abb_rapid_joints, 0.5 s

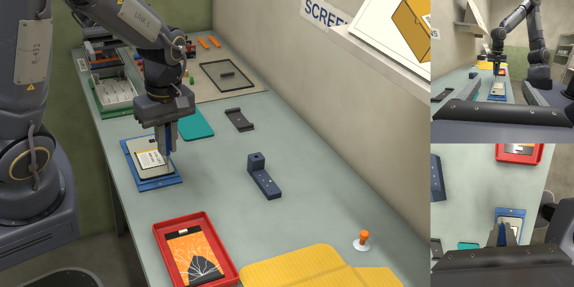R joints -12 12 -6 125 -26 48 116, 341 -207 80, 0 0 -100, -100 4 0, 12. L joints 20 37 2 110 53 89 -147, 371 100 164, -20 -98 0, -98 20 0, 94. Torso joints 498. Base. Camera -14 -908 640, 46 68 -58, 83 -55 1
T_ROB_R: MoveAbsJ [-11.8,12.2,-6.0,125.4,-25.9,47.6,116.4], vmax, fine, tool0;
T_ROB_R: g_MoveTo 12.1;
T_ROB_L: MoveAbsJ [20.3,37.4,1.7,109.5,53.0,88.6,-147.5], vmax, fine, tool0;
T_ROB_L: g_MoveTo 93.6;
Set_torso [498.3];
Set_base [0.0,0.0,0.0];

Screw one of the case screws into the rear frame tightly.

T_ROB_R: MoveAbsJ [-4.6,12.1,2.0,125.6,-28.0,48.2,54.0], vmax, fine, tool0;
T_ROB_R: g_MoveTo 0.0;
Set_base [-0.1,-0.1,0.0];
